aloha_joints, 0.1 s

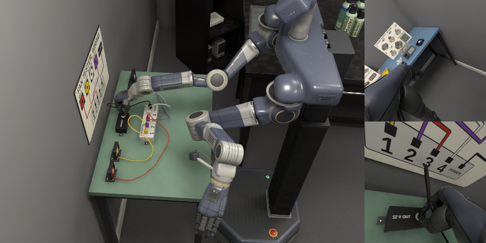R joints -31 64 51 29 -68 -51 47, 721 -53 63, 7 6 -100, 89 -46 4, 2, tips 14 34 124, 16 57 126, 7 45 63, -10 43 56, -22 42 51. L joints 5 68 64 110 -55 -90 -31, 326 557 256, 0 -1 -100, -37 -93 1, 96, tips 15 12 123, 21 -106 124, 4 -106 125, -13 -107 122, -28 -104 102. Torso joints 656. Base. Camera 367 1136 1358, 4 -66 -75, -100 -7 0
[0.090, 1.192, 1.111, 1.916, -0.952, -1.574, -0.548, 1.00, 0.015, 0.012, 0.123, 0.021, -0.106, 0.124, 0.004, -0.106, 0.125, -0.013, -0.107, 0.122, -0.028, -0.104, 0.102, -0.546, 1.113, 0.884, 0.513, -1.191, -0.889, 0.827, 0.02, 0.014, 0.034, 0.124, 0.016, 0.057, 0.126, 0.007, 0.045, 0.063, -0.010, 0.043, 0.056, -0.022, 0.042, 0.051, 0.656, 0.000, 0.000, 0.000]

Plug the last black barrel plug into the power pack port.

[0.088, 1.192, 1.110, 1.915, -0.954, -1.574, -0.546, 1.00, 0.015, 0.012, 0.123, 0.021, -0.106, 0.124, 0.004, -0.106, 0.125, -0.013, -0.107, 0.122, -0.028, -0.104, 0.102, -0.534, 1.115, 0.873, 0.479, -1.208, -0.888, 0.852, 0.00, 0.020, 0.073, 0.105, 0.024, 0.019, 0.103, 0.007, 0.045, 0.064, -0.010, 0.043, 0.056, -0.021, 0.042, 0.051, 0.655, 0.000, 0.000, 0.000]
